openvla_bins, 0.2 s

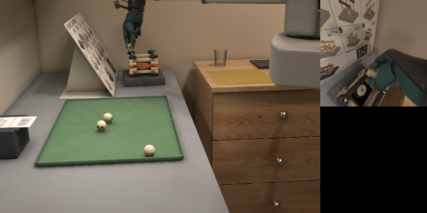R -119 -251 1681, 9 99 10, -36 -6 93, 21, tips 14 27 121, 24 63 123, 6 62 123, -8 29 64, -17 31 57. Base. Camera 431, -2 -95 -31

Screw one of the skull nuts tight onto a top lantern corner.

129 128 128 128 209 155 16 128 128 128 128 128 128 128 128 128 128 128 128 128 128 128 128 128 128
